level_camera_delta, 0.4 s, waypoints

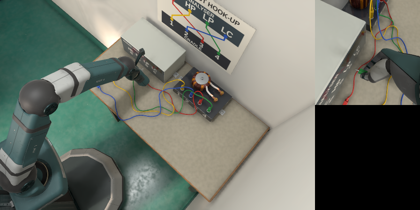R -98 1039 544, -19 72 66, 56 63 -53, 2, tips 15 34 125, 16 58 126, 7 44 65. Camera 1087, -1 94 35, 100 2 0

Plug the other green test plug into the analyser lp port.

R507504506501500499498t500508498i501493498m500500501
